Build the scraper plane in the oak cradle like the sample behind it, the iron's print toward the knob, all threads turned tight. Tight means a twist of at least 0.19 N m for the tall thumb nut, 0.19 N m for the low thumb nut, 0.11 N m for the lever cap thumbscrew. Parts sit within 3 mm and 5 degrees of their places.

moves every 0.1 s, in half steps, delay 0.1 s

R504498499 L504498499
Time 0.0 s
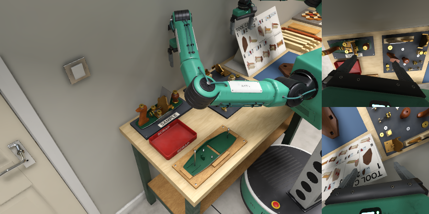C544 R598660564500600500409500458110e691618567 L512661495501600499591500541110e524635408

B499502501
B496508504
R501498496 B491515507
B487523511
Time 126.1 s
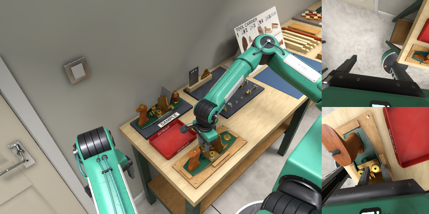C544 R527710403499600500435500576034e594633466 L452661331501600499572500570110e493635254

R502498500500388502500
R504498499500388502500e497526509
R504500499500390500500
R502498500500390500500
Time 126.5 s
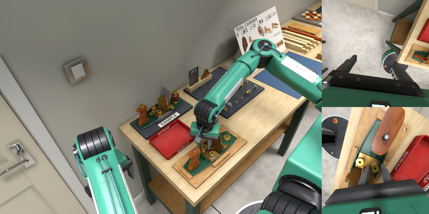C544 R527710403499600500401499513034e594637467 L452661331501600499572500570110e493635254

R502498500500390500500e497522505
R502498500500388500500
R504500499500388500500
R504500501500390500500
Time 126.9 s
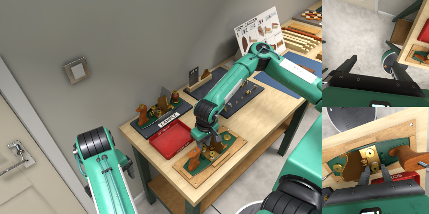C544 R527710403500600500431499428034e594644469 L452661331501600499572500570110e493635254

R502498502500390502500e496512499
R502498500500388502500
R504498499500388500500
R502498500500396500500
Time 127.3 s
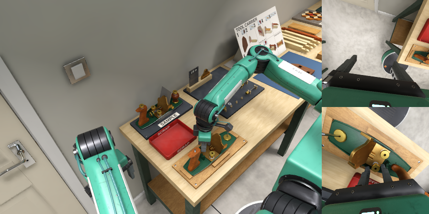C544 R527710403499600500507500400034e593647470 L452661331501600499572500570110e493635254

R502498502500436500500
hold
hold
R502498500500500502500
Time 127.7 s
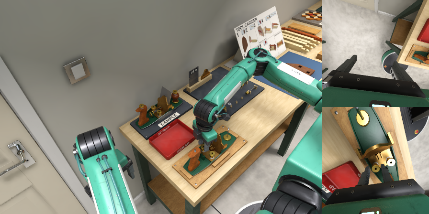C544 R527710403500600499545500411034e593649470 L452661331501600499572500570110e493635254

R502498500500500502466
R502498500500500500500
hold
hold
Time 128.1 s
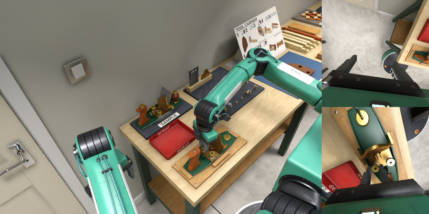C544 R527710403499600500545500411025e593649470 L452661331501600499572500570110e493635254

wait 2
R502498500500546500500
R502498500500594500500
R502498500500610500500e499480494
R502498502500610500500
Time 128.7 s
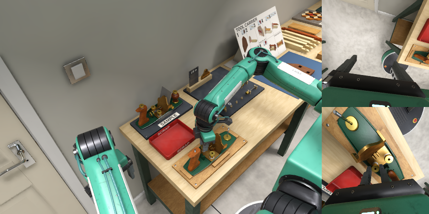C544 R527710403499600500502500400025e593646469 L452661331501600499572500570110e493635254

R502498502500612500500
R502498502500612500500
R502498502500612500500
R502498502500610500500e499478492
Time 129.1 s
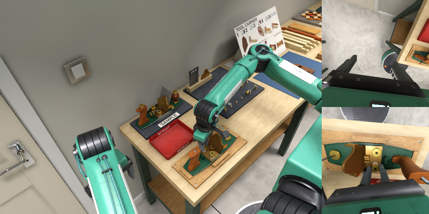C544 R527710403499600500427499432025e594643469 L452661331501600499572500570110e493635254

R502498502500610500500
R502498502500612500500
R502498502500612500500
R502498502500612500500e498476488
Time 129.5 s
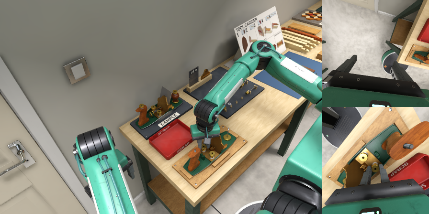C544 R527710403499600499400499498025e594639468 L452661331501600499572500570110e493635254

R502498502500610500500
R502498502500610498500
R502498502500612498500e497470482
R502498500500612500500
